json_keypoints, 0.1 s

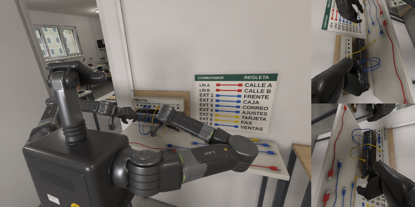R 470 -173 1001, 49 -39 -78, 63 78 0, 13, tips 15 27 124, 15 67 125, 6 44 74, -10 40 66, -22 39 60. L 468 118 1012, 53 36 -77, -58 81 -3, 13, tips 15 -27 124, 15 -67 126, 6 -43 74, -10 -40 66, -21 -40 59. Base. Camera -258 -414 1456, 84 40 -36, 39 -92 -10
{"right": {"points": [411.4, -126.3, 1094.9, 459.5, -186.2, 1001.2, 480.5, -160.3, 1001.4], "thumb": [15.2, 26.9, 124.4], "index": [15.1, 66.9, 125.0], "middle": [5.8, 43.6, 74.3], "ring": [-10.1, 40.1, 65.8], "little": [-21.8, 38.6, 60.0]}, "left": {"points": [404.6, 75.6, 1103.9, 458.7, 131.9, 1011.3, 478.1, 104.7, 1012.1], "thumb": [15.4, -27.1, 124.4], "index": [15.5, -67.4, 125.6], "middle": [6.1, -43.5, 73.9], "ring": [-10.1, -39.9, 66.3], "little": [-21.2, -39.5, 59.1]}, "base": [0.0, 0.0, 0.000]}

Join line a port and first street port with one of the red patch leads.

{"right": {"points": [419.2, -102.7, 1059.5, 448.4, -170.7, 963.6, 476.0, -151.4, 964.2], "thumb": [15.4, 26.7, 124.4], "index": [15.6, 67.2, 125.0], "middle": [6.2, 43.1, 73.7], "ring": [-10.2, 40.3, 65.5], "little": [-21.5, 38.6, 60.0]}, "left": {"points": [411.2, 116.2, 1061.2, 442.5, 182.7, 964.8, 469.4, 162.5, 965.5], "thumb": [15.9, -26.8, 124.5], "index": [15.8, -67.3, 125.6], "middle": [5.7, -43.4, 73.6], "little": [-21.8, -39.5, 59.2]}}
